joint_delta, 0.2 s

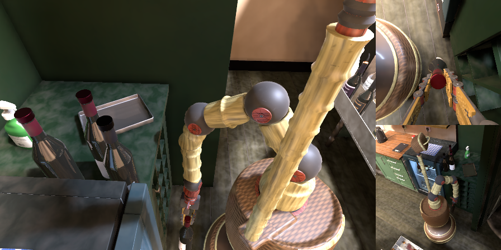R joints -34 37 78 66 95 14 -19, 278 251 315, -15 19 -97, 67 74 4, 31. Torso joints 25. Camera -169 503 1545, 61 -35 -71, -51 -86 -1

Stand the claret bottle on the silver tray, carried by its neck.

R506455497554533522551469
